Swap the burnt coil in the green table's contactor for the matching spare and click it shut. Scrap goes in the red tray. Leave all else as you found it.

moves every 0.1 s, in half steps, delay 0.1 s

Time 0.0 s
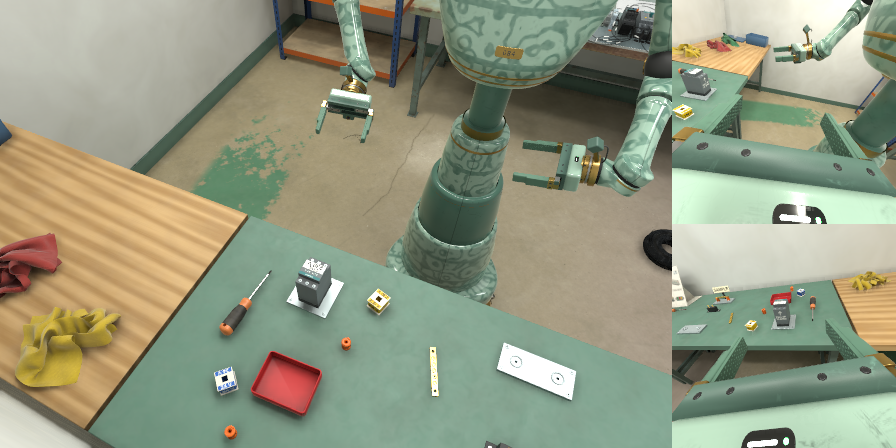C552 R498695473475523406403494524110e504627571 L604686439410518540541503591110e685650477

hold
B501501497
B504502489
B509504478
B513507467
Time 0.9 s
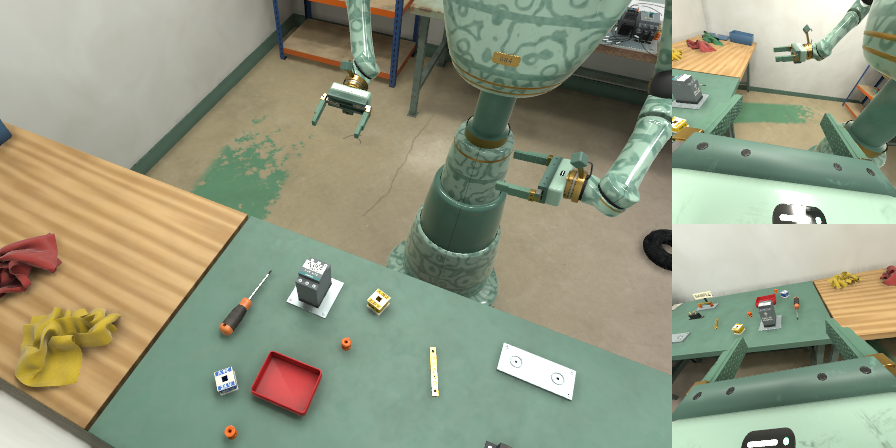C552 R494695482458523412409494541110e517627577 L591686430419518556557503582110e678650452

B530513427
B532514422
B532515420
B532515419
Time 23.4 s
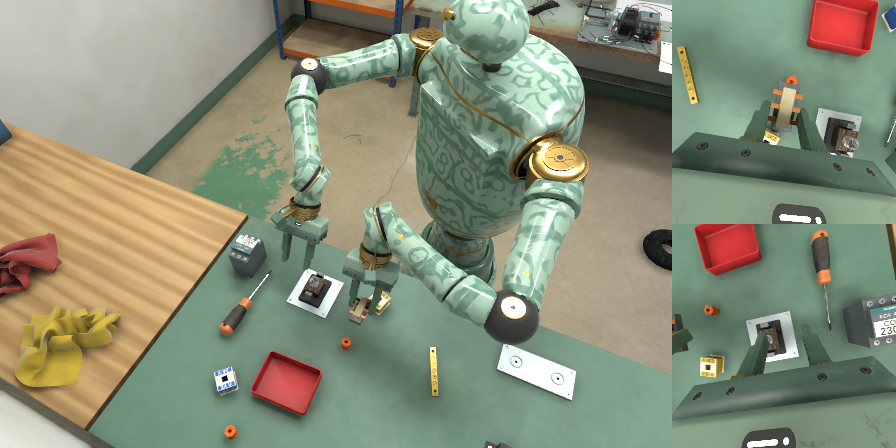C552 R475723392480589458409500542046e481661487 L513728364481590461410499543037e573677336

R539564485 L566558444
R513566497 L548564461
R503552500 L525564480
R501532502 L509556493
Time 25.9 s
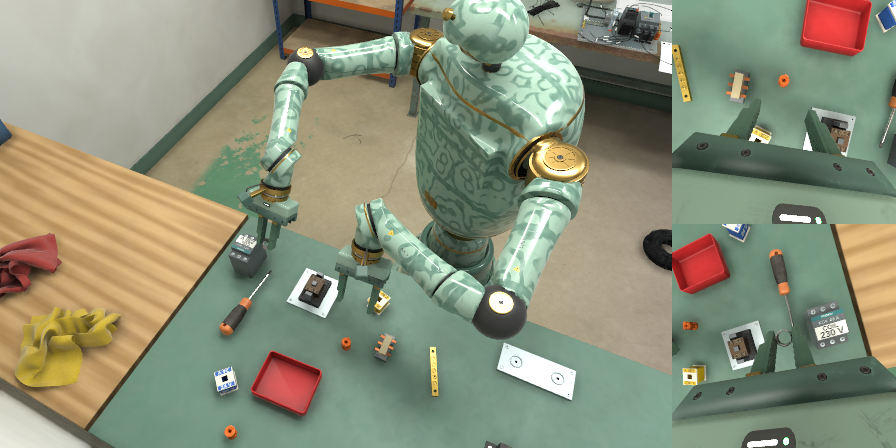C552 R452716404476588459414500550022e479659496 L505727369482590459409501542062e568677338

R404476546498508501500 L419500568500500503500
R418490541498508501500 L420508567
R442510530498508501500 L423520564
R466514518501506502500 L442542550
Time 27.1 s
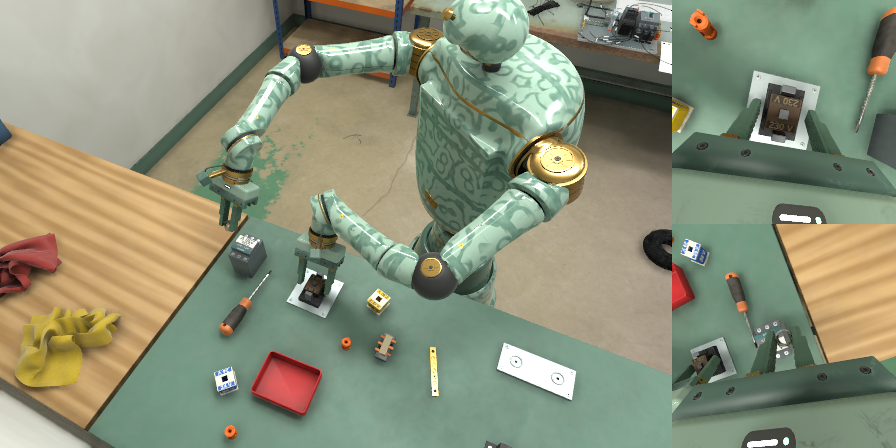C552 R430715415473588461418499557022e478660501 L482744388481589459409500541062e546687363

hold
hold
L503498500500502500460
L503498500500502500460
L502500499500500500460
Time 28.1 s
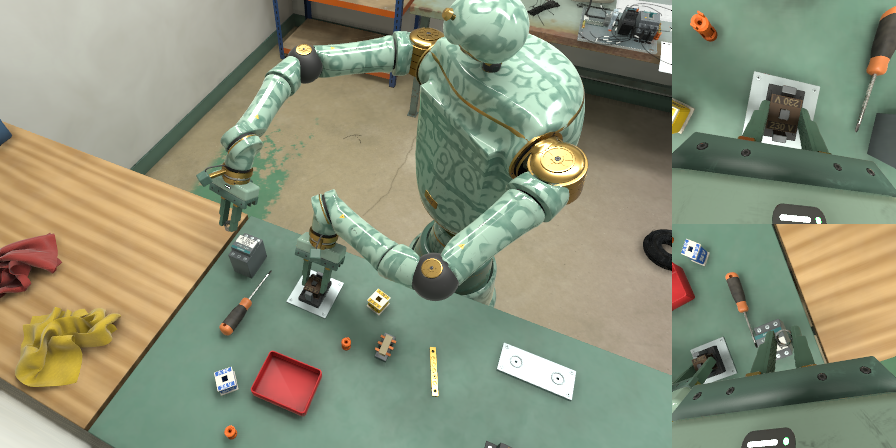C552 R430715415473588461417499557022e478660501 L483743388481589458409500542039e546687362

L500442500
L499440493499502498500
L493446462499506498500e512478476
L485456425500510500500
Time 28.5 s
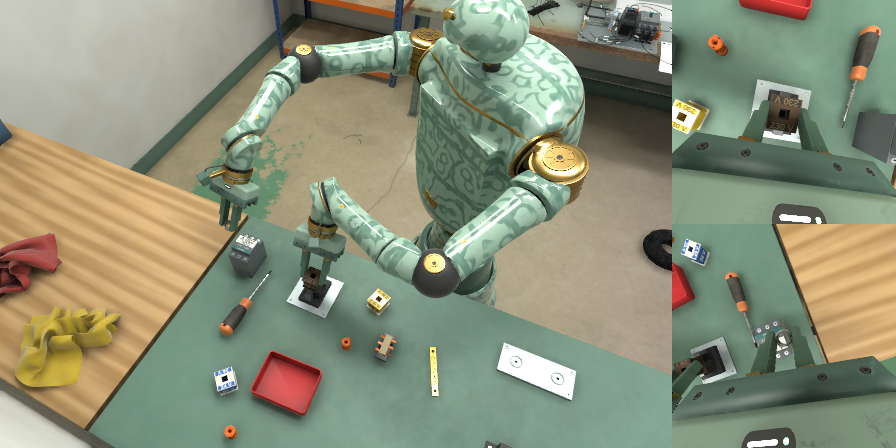C552 R430715415473588461417499556022e478660501 L482732387480589458410500543039e545681360

R502498499 L483472402500510500500
L482486395498508501500
L481496393498508501500
L480500392498508501500
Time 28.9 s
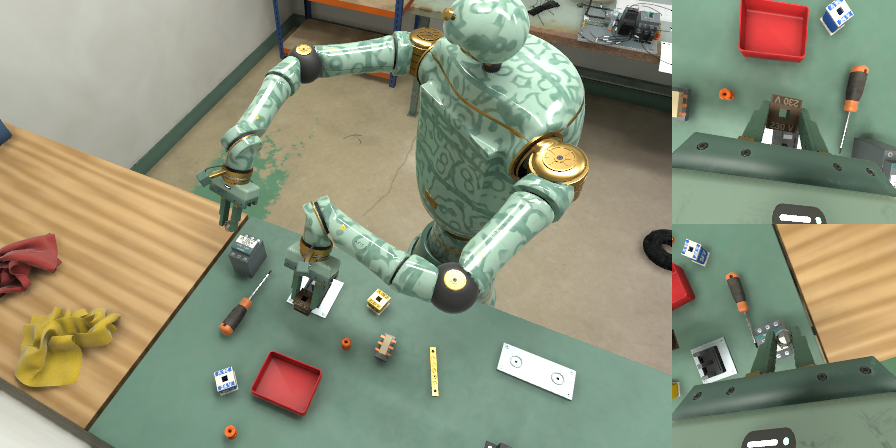C552 R430715414473588461417499556022e478660500 L478727366478589460413501549039e552680352

L481502391498508501500
L481506393500508503500
L481514396500508503500
L481520403497510502500
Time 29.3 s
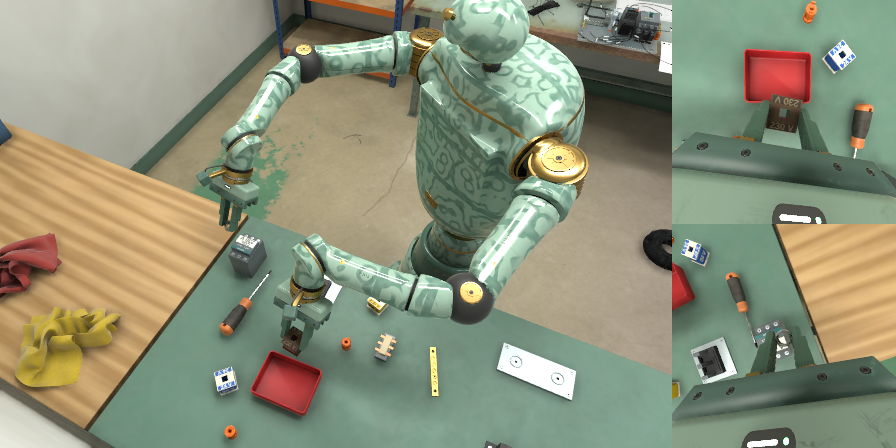C552 R430715414473588461418499557022e478660501 L474728343475589461416500554039e557681347

L487530431497508502500
L493534462500506503500
L497524487498504501500
L500508497498502501500
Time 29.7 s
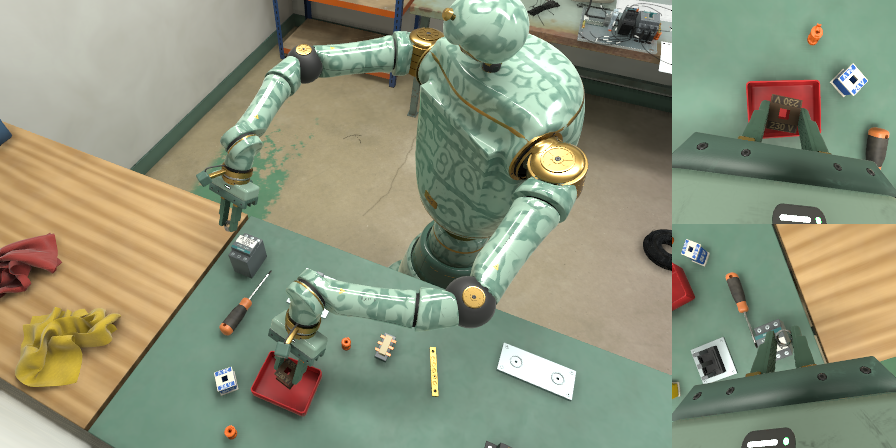C552 R430715414473588461418499557022e478660500 L472734330473588462419500559039e559683347

hold
hold
hold
L495516504
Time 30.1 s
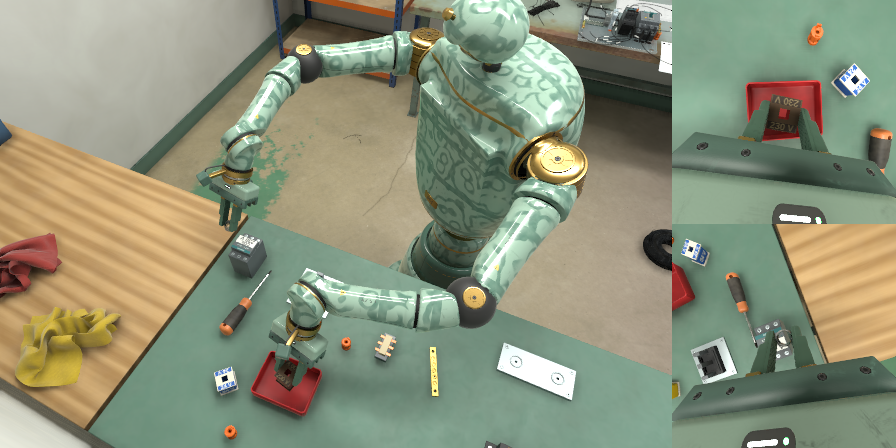C552 R430715414473588461417499557022e478660500 L472735330472588461419500559039e559684347

L488532504500502500500
L490540503
L494536502
L500530503
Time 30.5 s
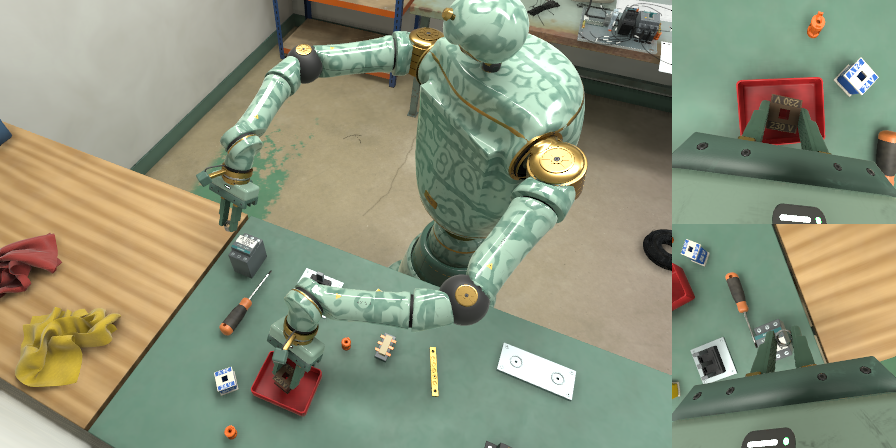C552 R430715414473588461418499557022e478660500 L470742330472588462420500560039e557686349

L501524502
hold
hold
L501500502
hold
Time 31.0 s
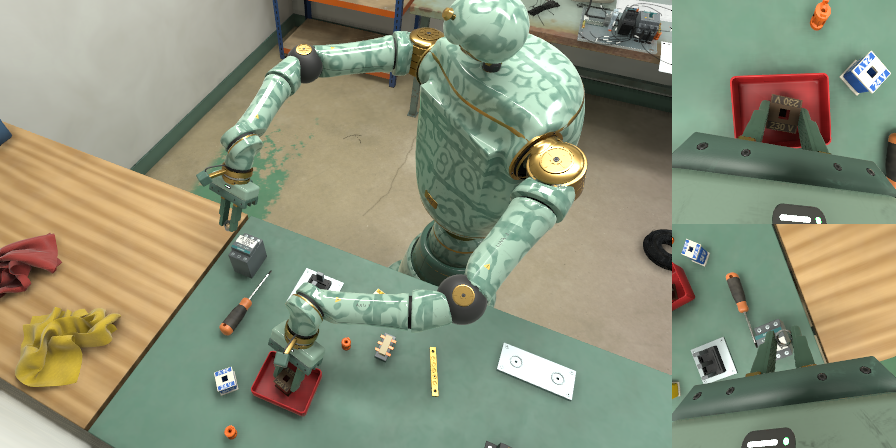C552 R430715414473588461417499557022e478660500 L469746331472588462420500560039e557688350

L501502502500500500514
hold
hold
hold
L502492499
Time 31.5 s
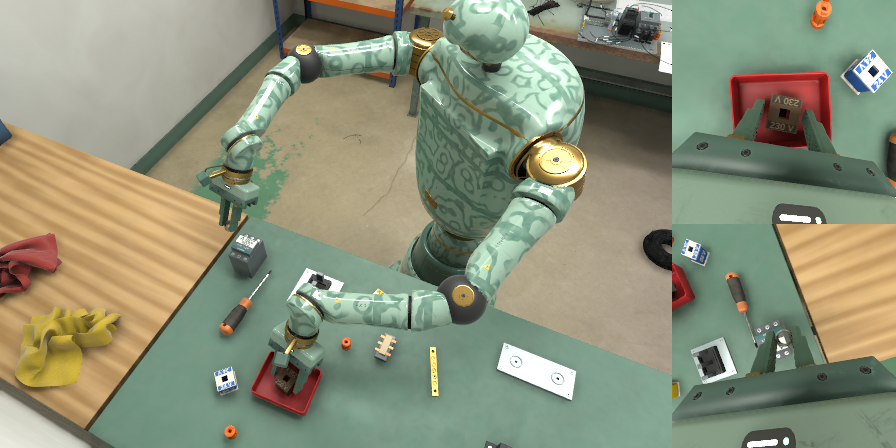C552 R430715414473588461418499557022e478660500 L469746331472588462420500560053e557689351

L502470499
L500442500
L502416503
L513404510502502499500
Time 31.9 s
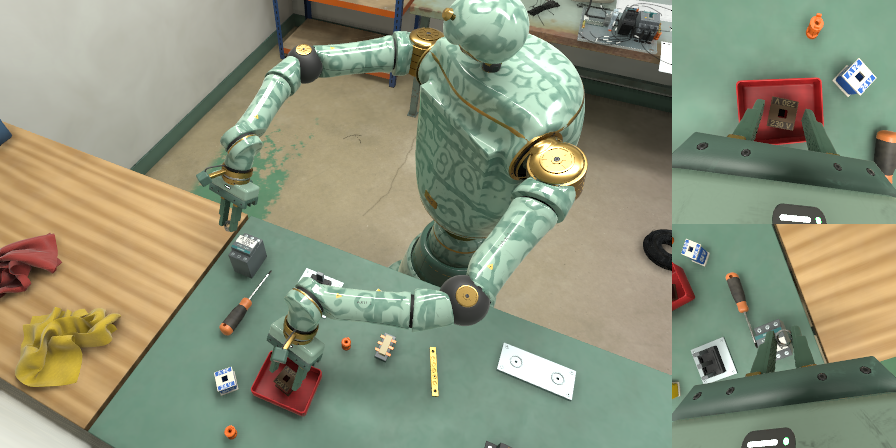C552 R430715414473588461417499556022e478660500 L470738331471588462420500560053e557686349

L540424532e530468464
L565456558503504498500
L583482572
L586494575503504498500
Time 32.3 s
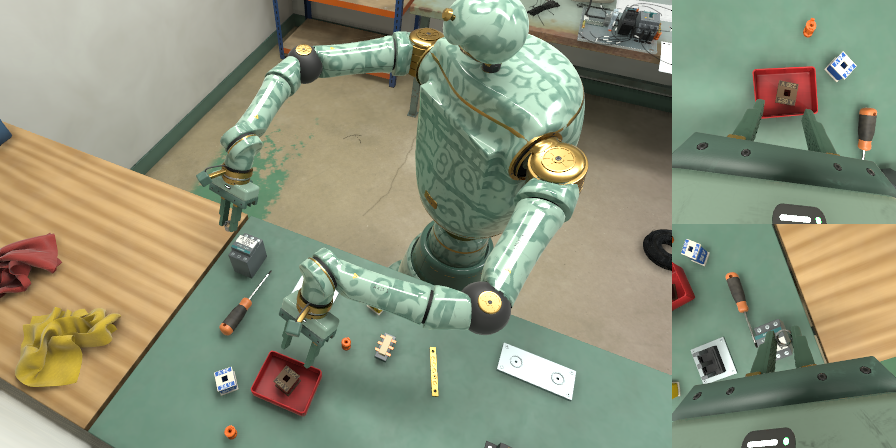C552 R430715414473588461417499556022e478660501 L479725339471588463421499562053e564680342

L587502577
L586504575504502495500
L586506575504502495500
L586506575504504495500
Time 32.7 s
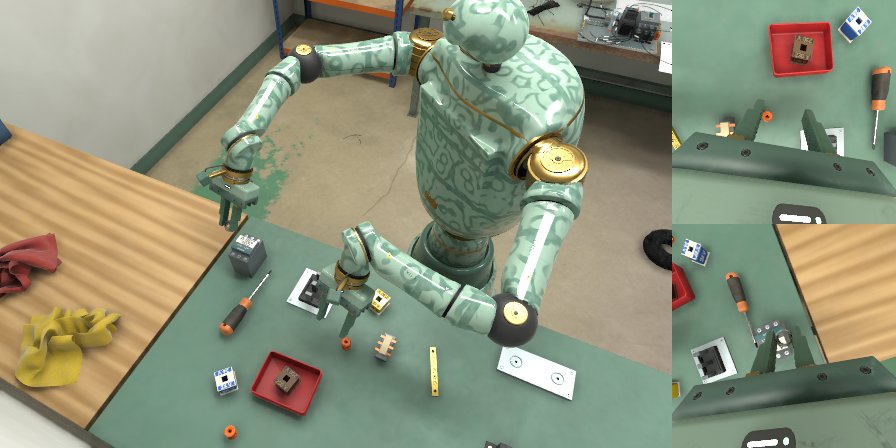C552 R430715414473588461417499556022e478660501 L497724355471589465423499563053e573680336

L587510577
L586512575502502496500
L583522575505504496500
L575530568505504496500
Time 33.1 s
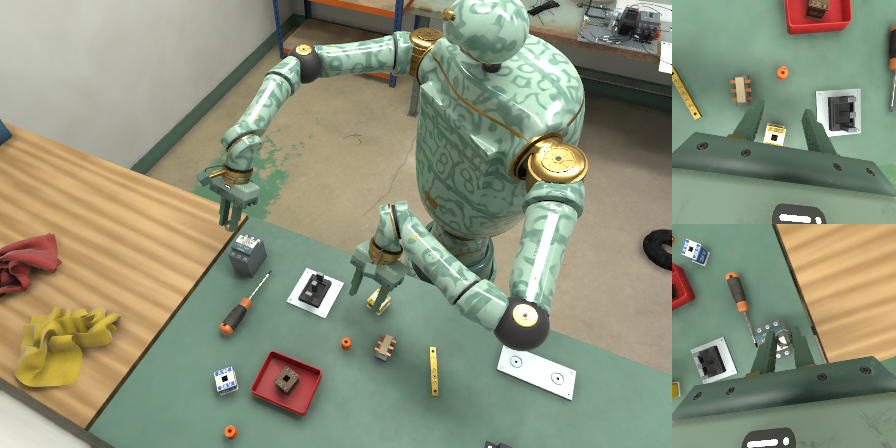C552 R430715414473588461417499556022e478660501 L515727371471590467424499565053e577679334

L554540547
L528542524502502496500
L510530510
hold
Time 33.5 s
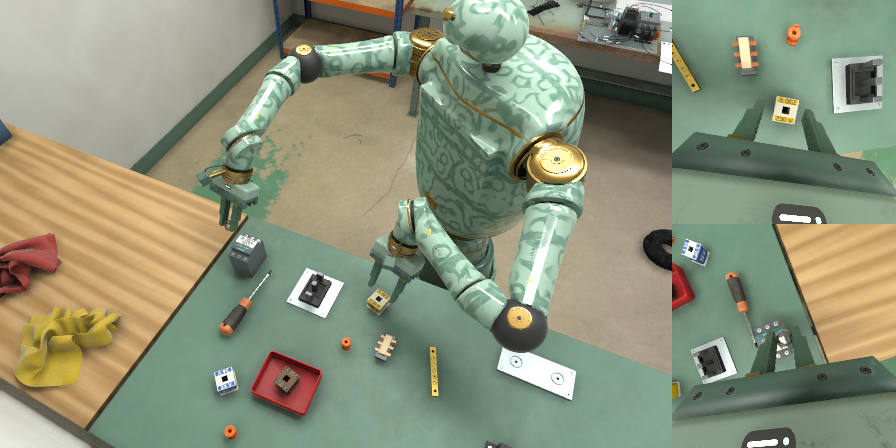C552 R431715414473588461417499557022e478660501 L524735379472591470426500567053e578683335

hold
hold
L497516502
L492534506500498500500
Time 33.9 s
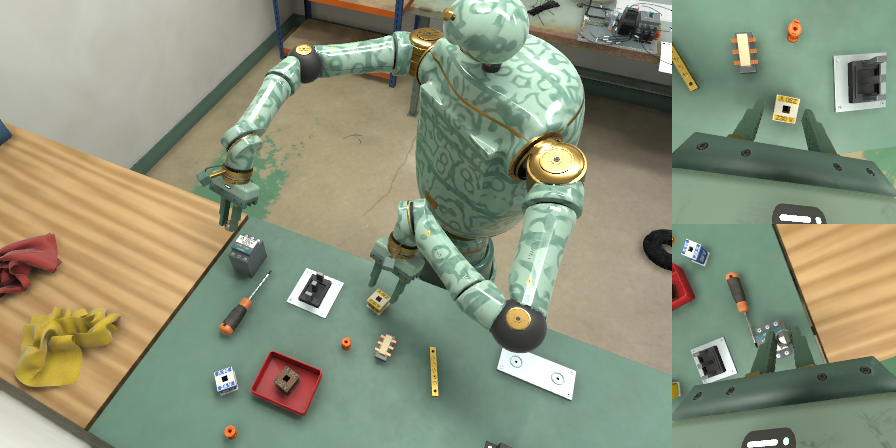C552 R431715414473588461417499557022e478660501 L524735379472591470426500567053e578684335

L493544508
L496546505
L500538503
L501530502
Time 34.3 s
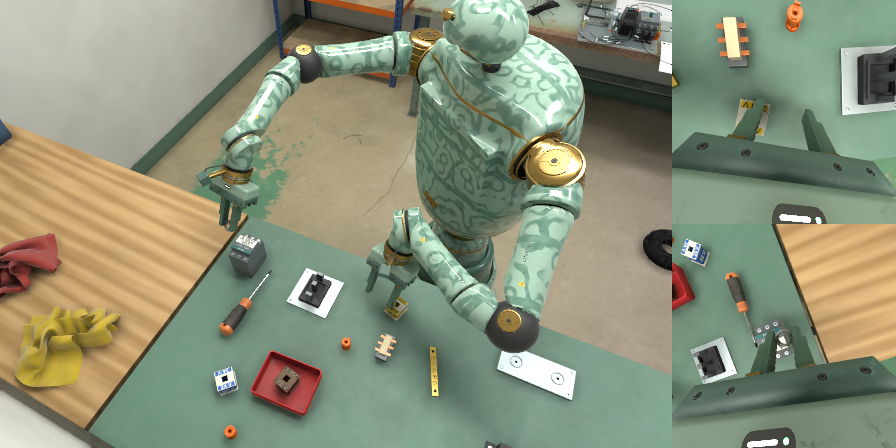C552 R431715415473588461417499556022e478660501 L522744380473591469425500566053e577689337

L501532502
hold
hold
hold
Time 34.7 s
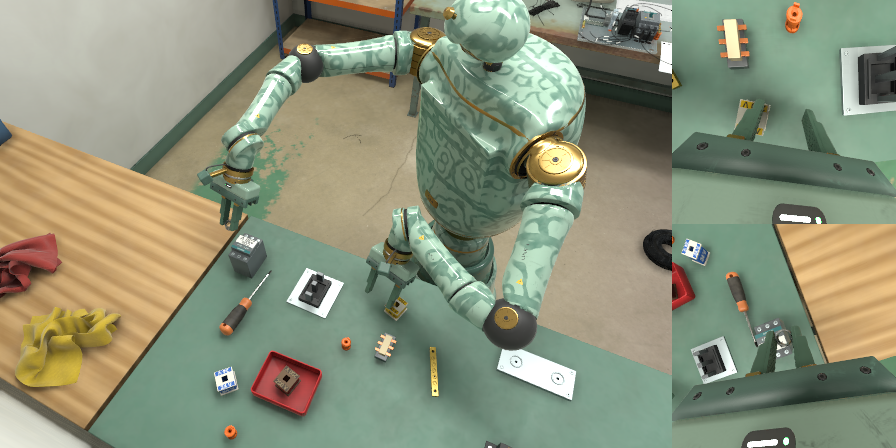C552 R431715415472588461417499557022e478660500 L522744381473590466425503566054e576690338

hold
L501504502
L504478499
L521460491
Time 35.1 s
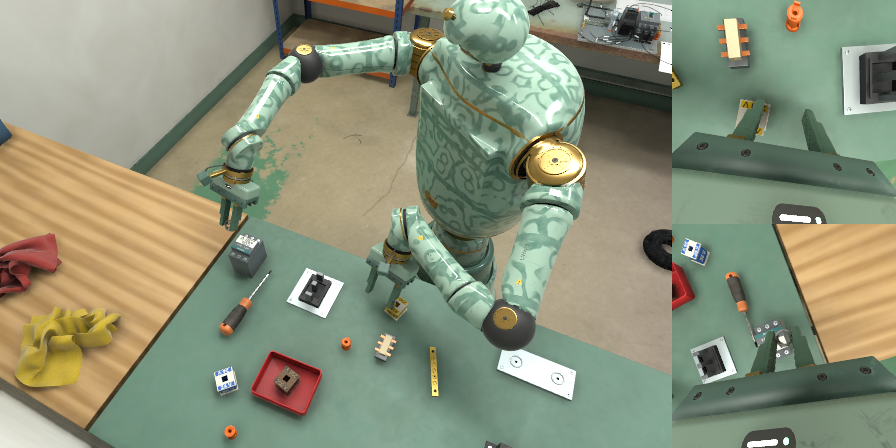C552 R430715415473588461418499557022e478660501 L522744380474591468425503566053e576689338

L542456485502502503500
L549472482501504502500
L547490482
L529498488
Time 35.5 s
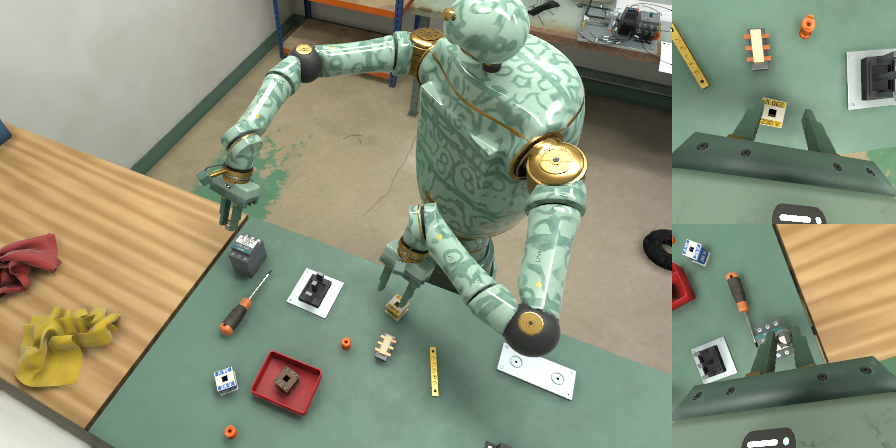C552 R431715415473588461417499556022e478660501 L530737377472591470426500568053e583684334

hold
hold
hold
hold
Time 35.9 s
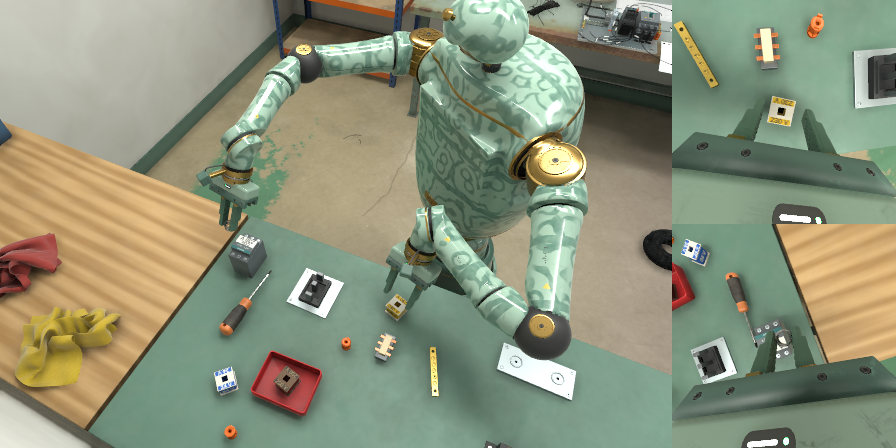C552 R430715415473588461418499557022e478660501 L533737376472591470426500568053e587684332

hold
hold
L501526502500502500500
L504550502
L504554502
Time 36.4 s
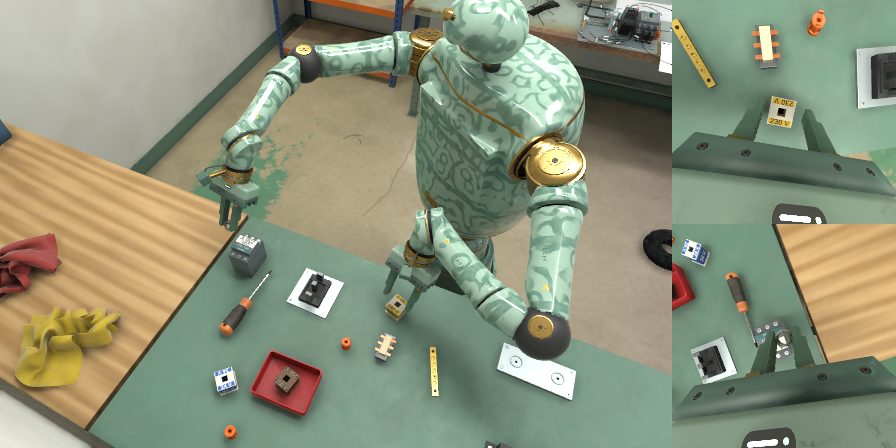C552 R430715415473588461417499557022e478660501 L533740376472591470427500568053e588685332

L501540502
L501522502
hold
hold
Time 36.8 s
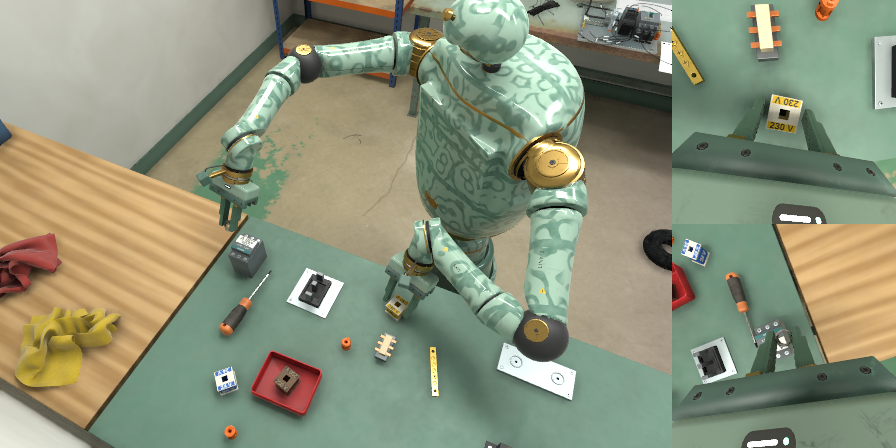C552 R430715414473588461417499557022e478660501 L533747376472591470427500568053e589690334

hold
L500500500500502500460
L500500500500502500460
L501500502500500500460
L501500502500500500490
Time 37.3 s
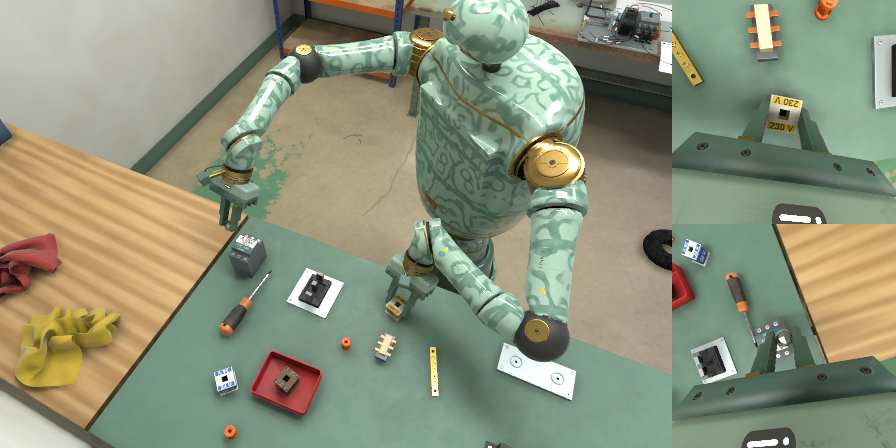C552 R430715414473588461417499557022e478660501 L533747376472591470428500569039e590690334

L500486500500500500490
L500462500500500500490
L476452496500498500500
L437462488
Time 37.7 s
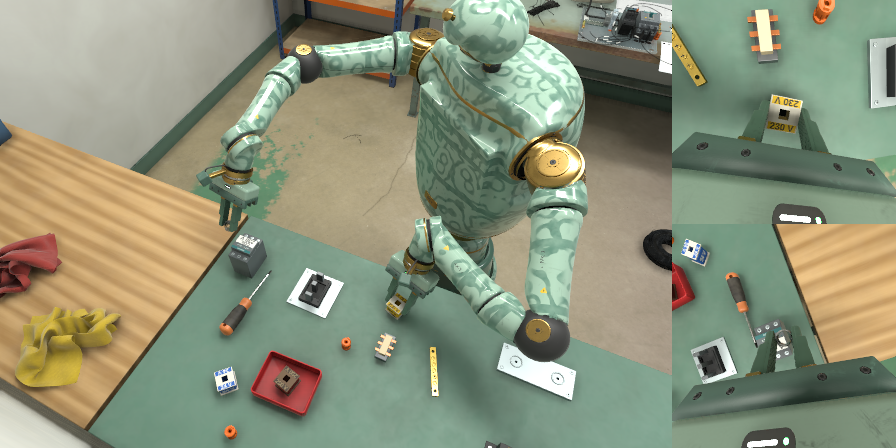C552 R430715414473588461417499557022e478660501 L533744376472591470428500569039e589688333

L405474482500496500500
L397480481
L397482484500498503500
L398482485500498503500
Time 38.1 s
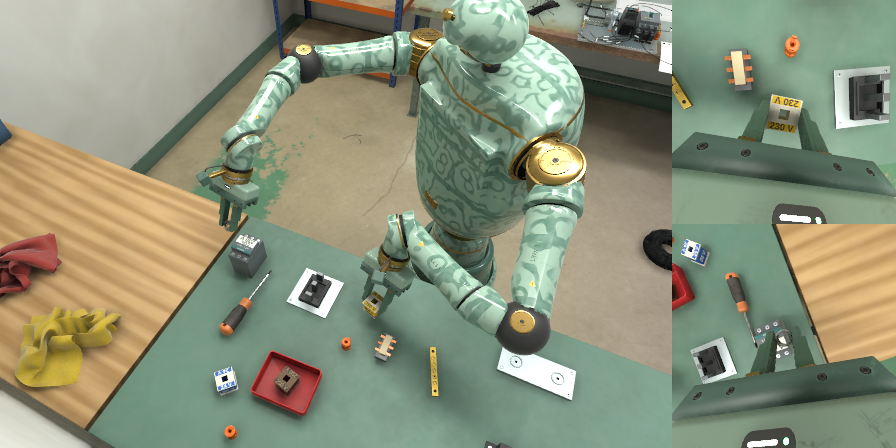C552 R430715414473588461418499557022e478660501 L516738373473592470426500567039e579685335

L397482484498496501500
L395484485
L395486485500496503500
L396486487
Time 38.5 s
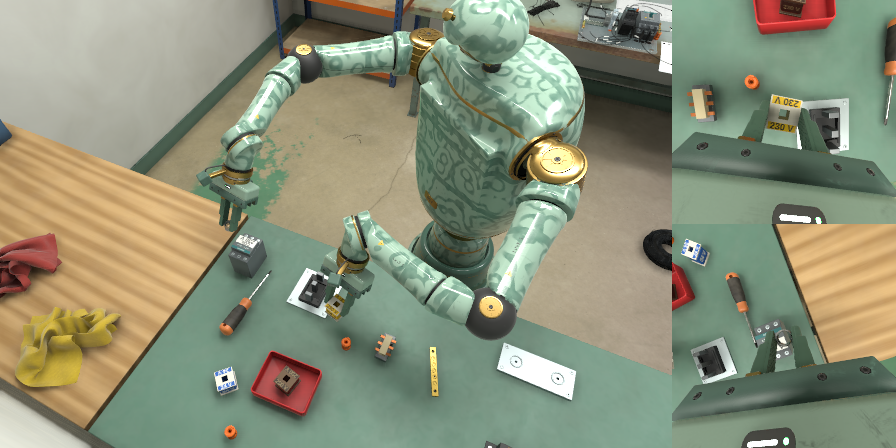C552 R430715414473588461418499557022e478660500 L494735370474591469424501565039e565684342

L396484487500496503500
L395484488500496503500
L394486491500496503500
L394484491498496504500
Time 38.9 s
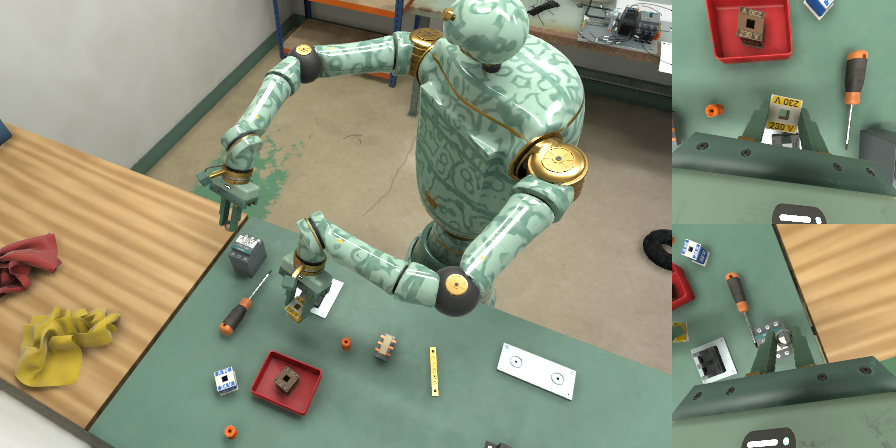C552 R430715414473588461418499557022e478660501 L472732367475592469422500563039e551682354

L411484496497496502500
L440488501497496502500
L462490504500496503500
L470490503500496503500
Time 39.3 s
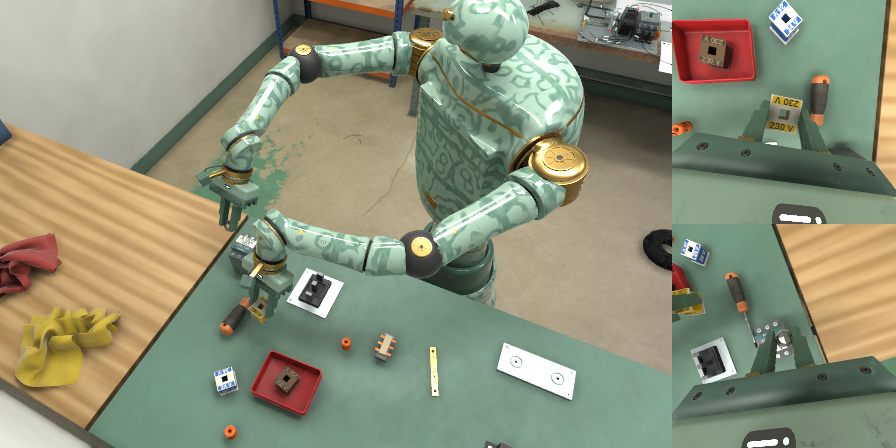C552 R430715415473588461418499557022e478660500 L453729366476592468420500560039e538678371

L471492505498496501500
L468494507498496501500
L475492510498496501500
L499492516498496501500
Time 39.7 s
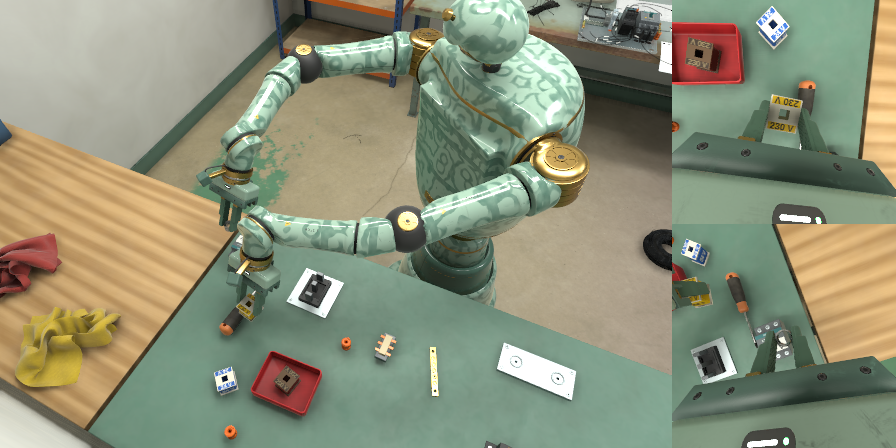C552 R430715414473588461418499557022e478660500 L446728367477592468418500558039e532674384

L520492520498496501500
L532494518500496500500
L534494522500494500500
L534496524499494498500
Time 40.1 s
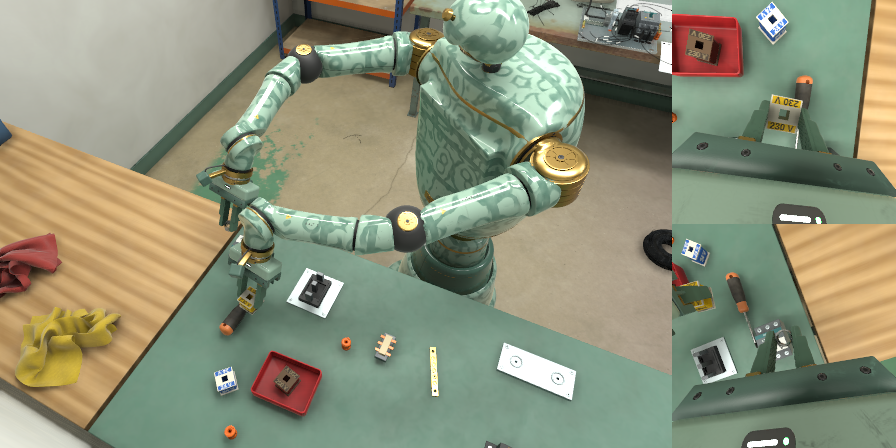C552 R431715414473588461417499556022e478660501 L449726371477591466417499556039e533675381

L550496532499494498500e521512456
L578498539502492499500e532516437
L597500544502492499500
L603502545500492497500
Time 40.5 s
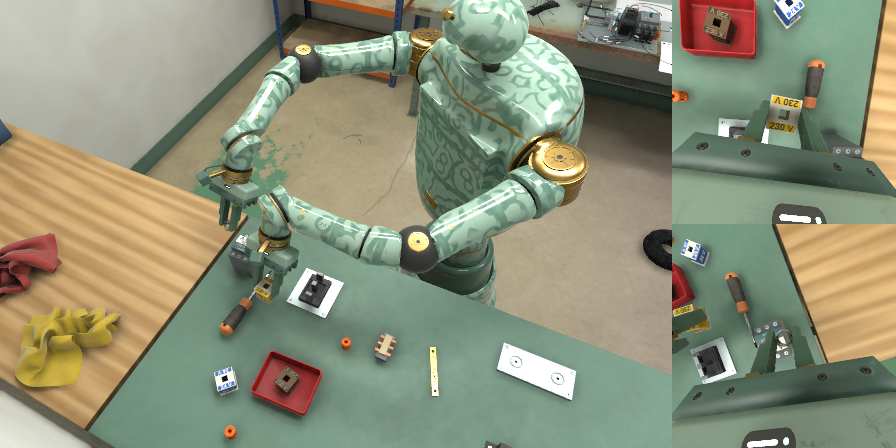C552 R430715415473588461417499556022e478660501 L459726378478591465414499552039e539679370

L596510542499490496500
L586520540500486497500
L561528526500488497500
L531534511
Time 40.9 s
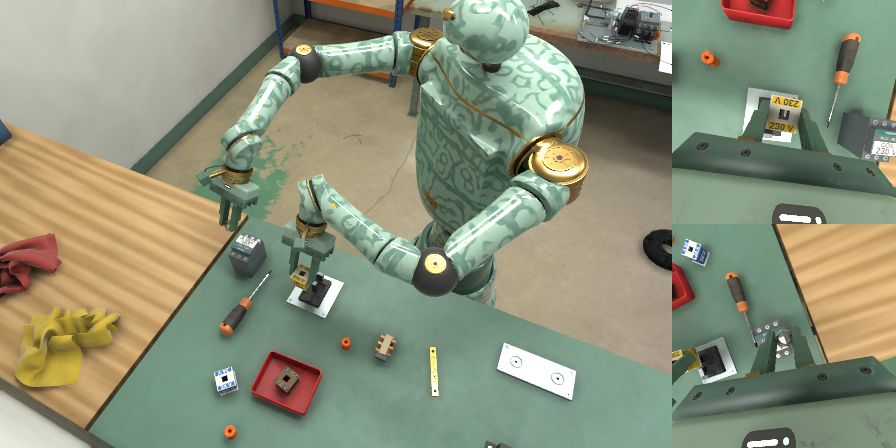C552 R430715415473588461417499557022e478660501 L479728387480591464411499545039e545681360

L511526504500496497500
L504512502
hold
L503498500
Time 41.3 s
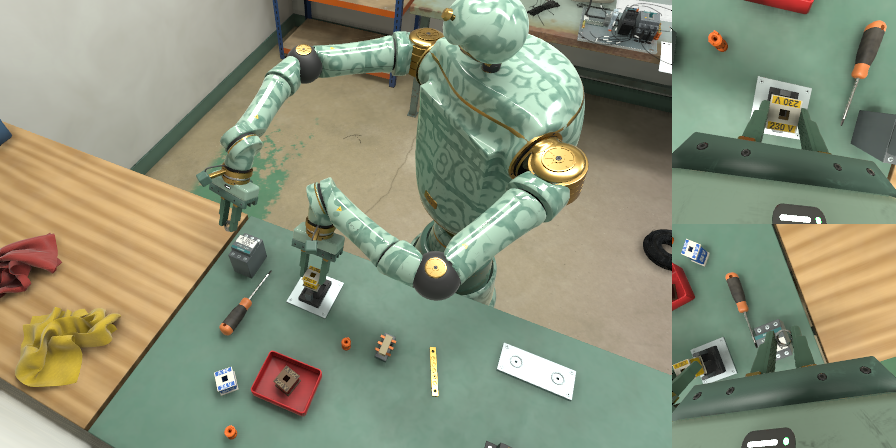C552 R430715414473588461417499557022e478660500 L482733388483591463409500542039e546683360

hold
hold
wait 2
L501500502498500501500
L500502503
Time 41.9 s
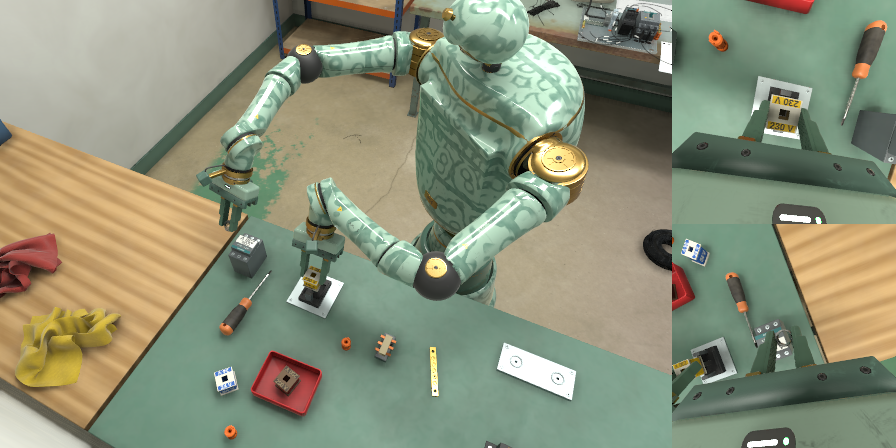C552 R430715414473588461417499557022e478660500 L483733388483591463409500542039e546683360

L500506503
L501508502
L503510500
L503510500
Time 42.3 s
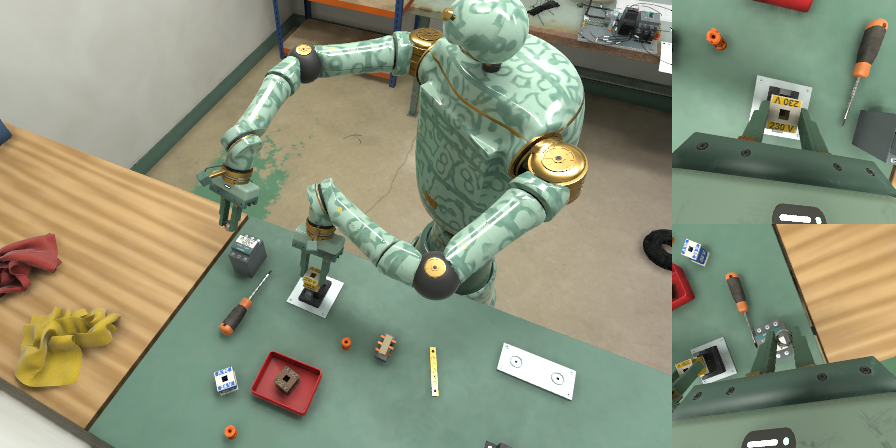C552 R430715414473588461418499557022e478660500 L482734388483591463409500542039e546684361

L502510499
L500510500
L501510502
L501510502
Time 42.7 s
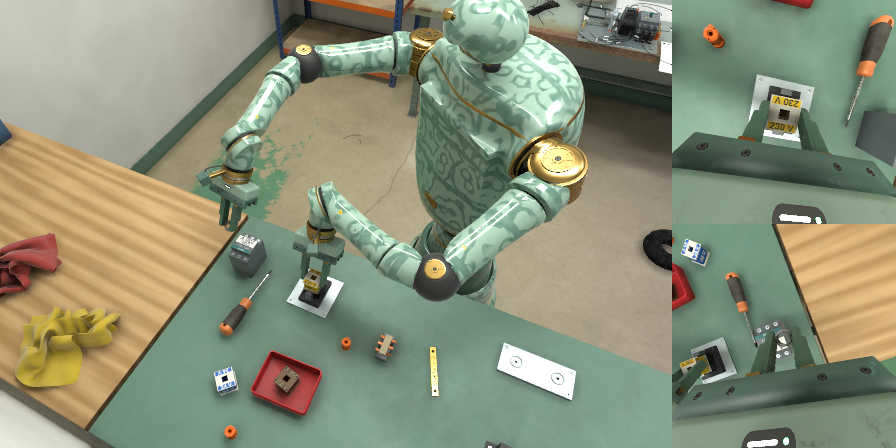C552 R430715414473588461417499557022e478660500 L482736388483591463409500542039e546685361

L501510502
L501510502
L503510500
L503510500
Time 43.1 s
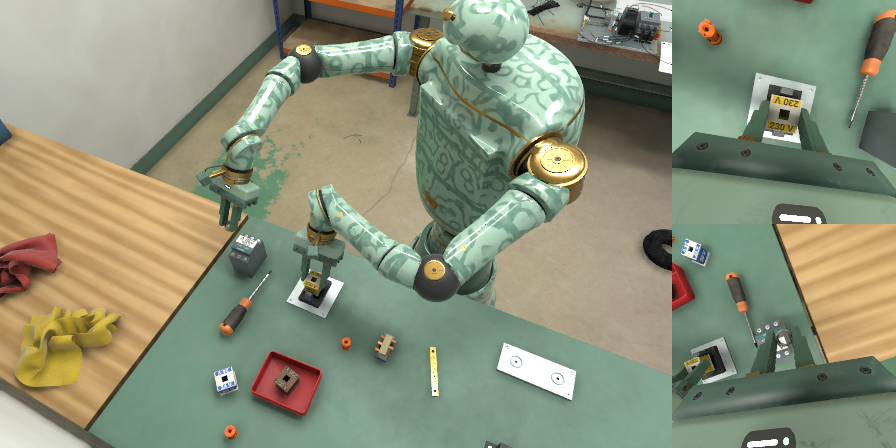C552 R430715414473588461417499556022e478660500 L483739388483591462409500542039e546687361

L501510502
L501510502
L501510502
L501510502
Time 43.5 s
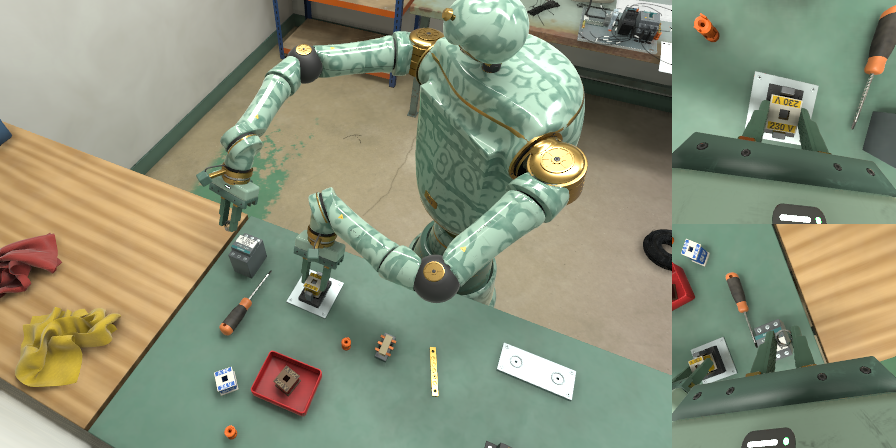C552 R430715414473588461418499557022e478660500 L483741388483591462409500542039e547688362

L501508502
L501508502
hold
hold
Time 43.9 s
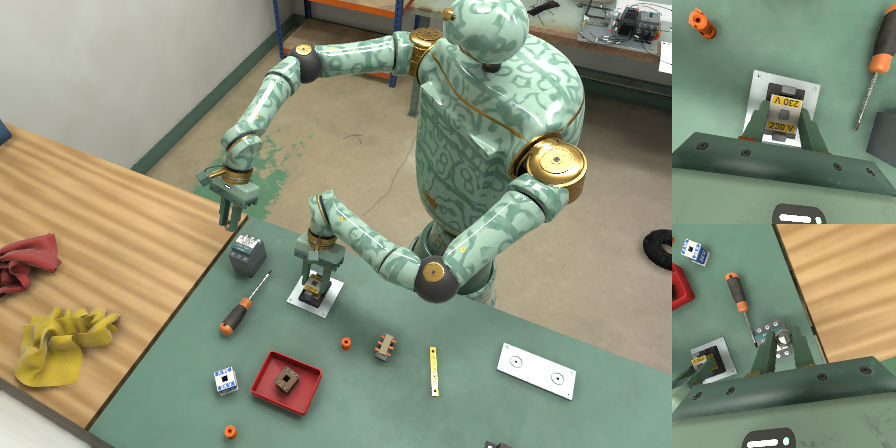C552 R430715414473588461417499557022e478660500 L482744388483591462409500542039e547690362

L501500502500500500520
hold
hold
hold
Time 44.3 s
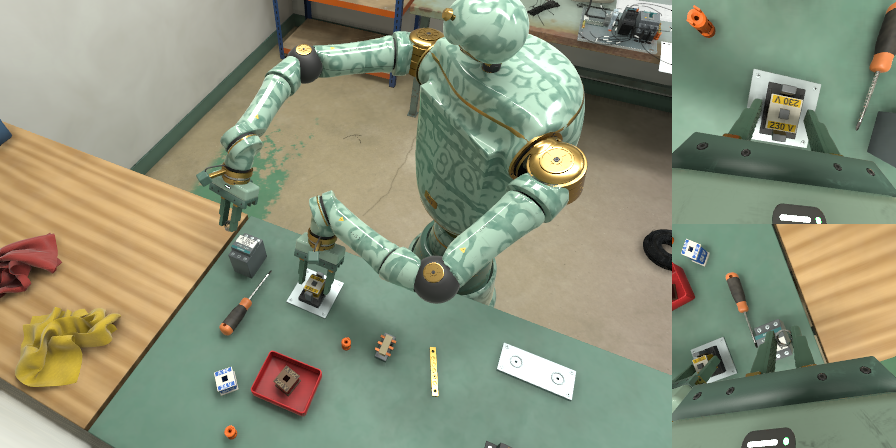C552 R430715414473588461418499557022e478660500 L483744389483591463409500542059e547690362

L502498499
L502480499
L502454499
R517502492 L503428498
R539508482500498500500 L509410493
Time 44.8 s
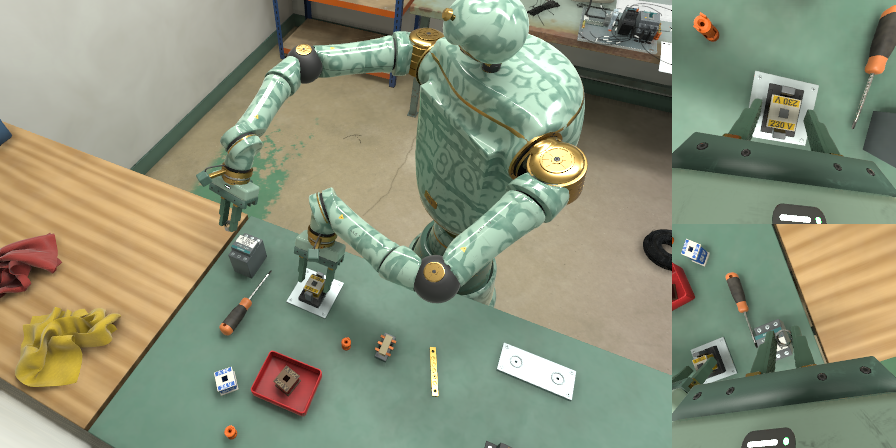C552 R430715414473588461417499556022e478660500 L483740388482591463409500542059e547687361

R564512468500496500500 L532424473
R582516459499494498500e503494485 L562458450498500501500
R593518453499492498500 L580488433
R596518454502490499500 L585500430499500498500
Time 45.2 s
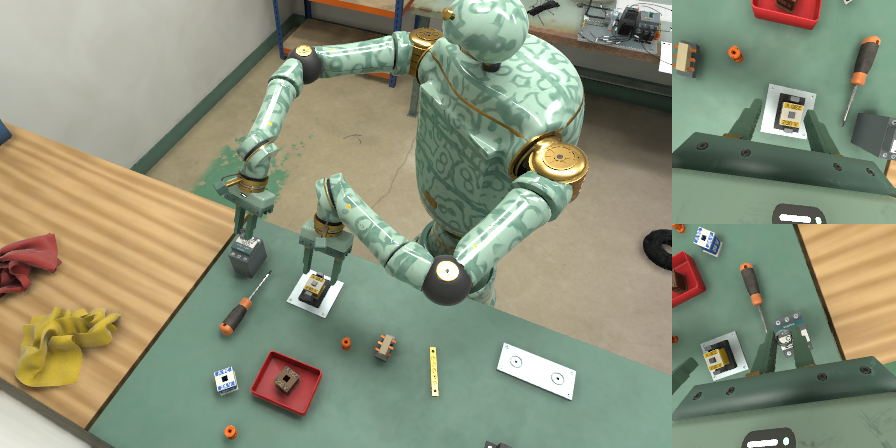C552 R442718409474588460416500554022e478660499 L489725383481591462409499542059e551678353

R594520455502492499500 L585510430
R594522455502494499500 L583514431499500498500
R594524455499492498500 L584518432e598516450
R591528455499492498500 L584520432
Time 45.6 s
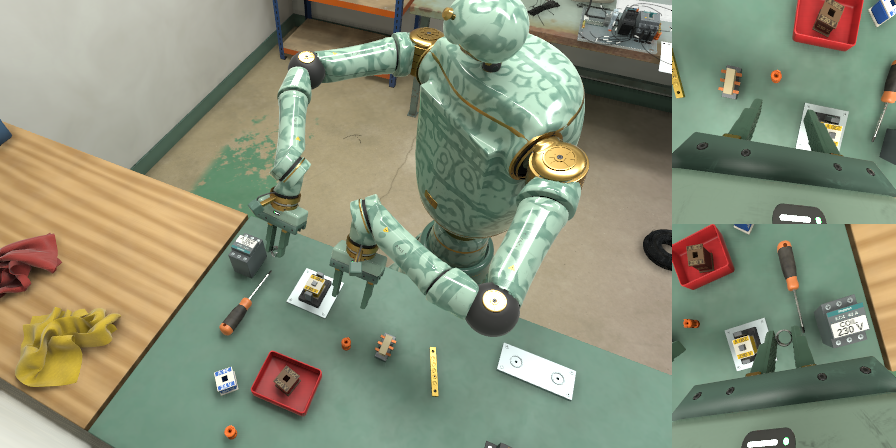C552 R462722399476588459413500550022e480660492 L507727368481590462410499543059e569678339

R584534458500492500500 L578528437497500500500
R573540464502492499500 L568538445
R548542478500492500500 L546542462
R521540491499494498500 L522538483
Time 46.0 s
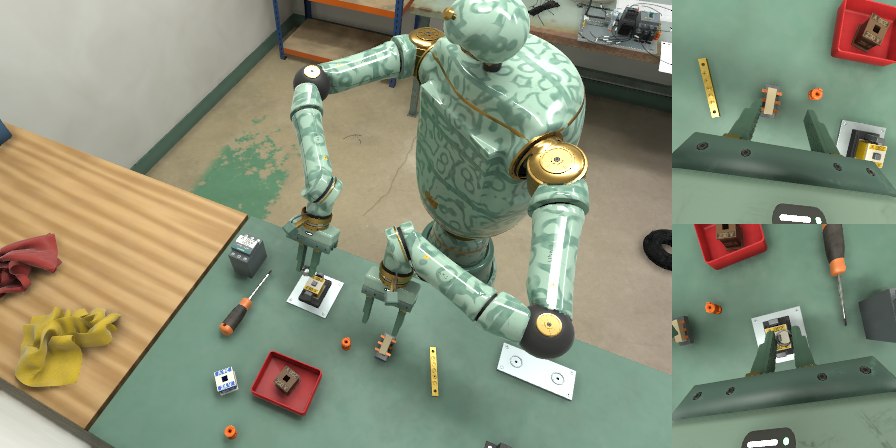C552 R480730389479589458410500544022e483664482 L523733355481590461410499543059e590681331

R504526499 L506526498
hold
hold
hold
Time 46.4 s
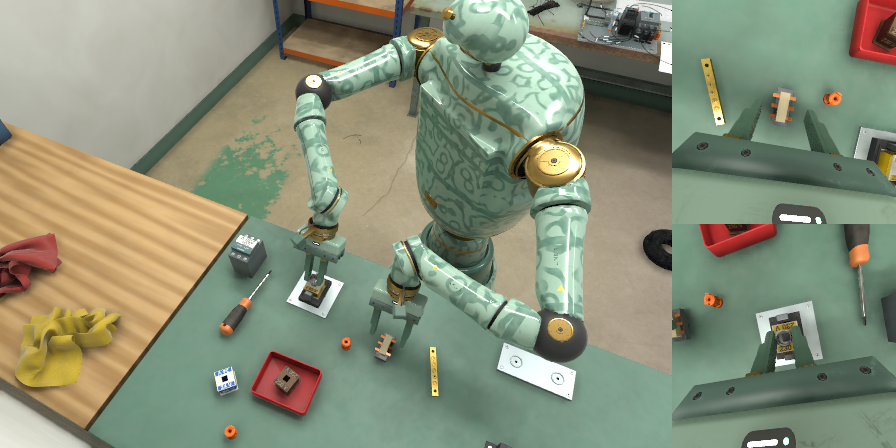C552 R482735388481588457409501542022e484668481 L526739353481590461410500543059e594683331

hold
hold
R501500502501500502500 L500524500
R501502502 L501548502
